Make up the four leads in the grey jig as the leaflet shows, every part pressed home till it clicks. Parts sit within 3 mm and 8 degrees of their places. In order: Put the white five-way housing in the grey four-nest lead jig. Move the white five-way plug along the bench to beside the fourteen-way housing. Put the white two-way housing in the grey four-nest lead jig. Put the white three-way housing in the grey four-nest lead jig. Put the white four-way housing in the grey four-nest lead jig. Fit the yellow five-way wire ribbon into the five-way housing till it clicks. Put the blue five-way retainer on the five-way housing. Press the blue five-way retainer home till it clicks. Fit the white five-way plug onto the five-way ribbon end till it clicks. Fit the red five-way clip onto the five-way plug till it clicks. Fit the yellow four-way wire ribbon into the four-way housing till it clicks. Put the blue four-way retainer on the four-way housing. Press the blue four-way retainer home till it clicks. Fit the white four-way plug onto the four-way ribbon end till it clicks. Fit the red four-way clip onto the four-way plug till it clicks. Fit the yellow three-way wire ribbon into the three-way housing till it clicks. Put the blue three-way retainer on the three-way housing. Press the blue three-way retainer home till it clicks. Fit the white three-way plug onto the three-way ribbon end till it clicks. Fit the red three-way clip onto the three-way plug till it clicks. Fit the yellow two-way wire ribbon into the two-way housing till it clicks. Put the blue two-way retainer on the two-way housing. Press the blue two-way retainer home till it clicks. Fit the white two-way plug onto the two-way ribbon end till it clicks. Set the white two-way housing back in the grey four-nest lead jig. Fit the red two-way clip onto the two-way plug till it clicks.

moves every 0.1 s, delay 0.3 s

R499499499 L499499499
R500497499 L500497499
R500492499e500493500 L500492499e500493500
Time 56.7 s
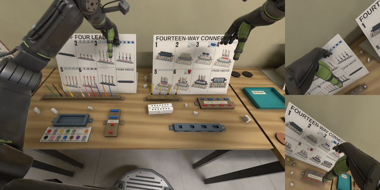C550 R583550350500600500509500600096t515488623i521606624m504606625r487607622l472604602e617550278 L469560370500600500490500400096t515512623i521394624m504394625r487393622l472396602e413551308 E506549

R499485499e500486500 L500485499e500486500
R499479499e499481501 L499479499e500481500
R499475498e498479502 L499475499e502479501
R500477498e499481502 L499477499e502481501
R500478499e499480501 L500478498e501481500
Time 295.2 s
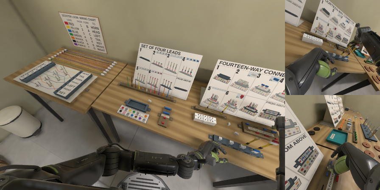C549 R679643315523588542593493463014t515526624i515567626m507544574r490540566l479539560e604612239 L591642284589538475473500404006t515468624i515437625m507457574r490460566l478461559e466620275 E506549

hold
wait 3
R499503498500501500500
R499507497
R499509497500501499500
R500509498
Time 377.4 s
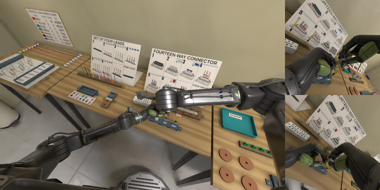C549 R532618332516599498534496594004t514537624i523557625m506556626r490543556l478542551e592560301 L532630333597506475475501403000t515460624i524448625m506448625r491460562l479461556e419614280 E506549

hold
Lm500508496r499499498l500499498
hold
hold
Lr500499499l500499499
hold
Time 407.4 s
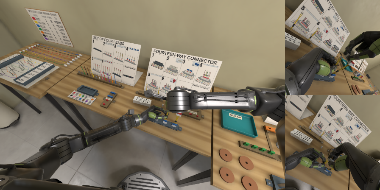C549 R532617332499600502533498594004t515537625i524557625m506555625r490543556l478542551e600561296 L532635333597506475475501403000t515459623i523447625m506444625r490460563l479461557e421616279 E506549

hold
Lr500499497l500499498
hold
hold
Lr499499499l500499499
hold
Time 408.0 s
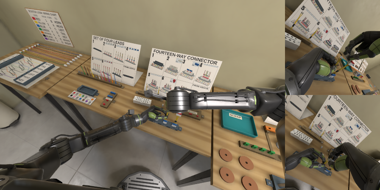C549 R532617332499600502533498594004t515537625i524557625m506555625r490543556l478542551e600561296 L532636333597507475475500403000t515459623i524448625m506445624r490459558l479460552e421616279 E506549

L499500500
Lr500498499
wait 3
L500500499497500501500
L500500498493500502500
L499500499491500504500
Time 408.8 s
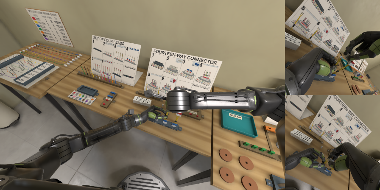C549 R532617332499600502533498594004t515537625i524557625m506555625r490543556l478542551e600561296 L531636334597506475475501403000t515459623i524448625m506445625r490457556l478458551e421616279 E506549

L499500499491500504500
L499500499493500503500
L499500498494500503500
hold
hold
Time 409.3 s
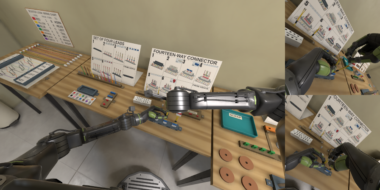C549 R532617332499600502533498594004t515537625i524557625m506555625r490543556l478542551e600561297 L531636333596507474475487404000t515459623i524448625m506445625r490457556l478458551e418611284 E506549

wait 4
Lt500495498i499504498m500502499
Lt500497499
Lt499498500i499502499m500501500r500501501l500500501
Lt499499500r500501502l501501502
Li500501500m499500500r500501503
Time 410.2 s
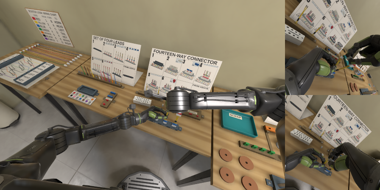C549 R532617332499600502533498594004t515537625i524557625m506555625r490543556l478542551e600561296 L531636333596508474475482405000t515460624i524448625m506445625r490457556l478458551e417609285 E506549

Lr500501503l501501502
Lr500501503l500501502
Lt500499500m500501500l500501502
Li500501500l500500501
Lt500499500i499500500m500501500r500500499l500500499
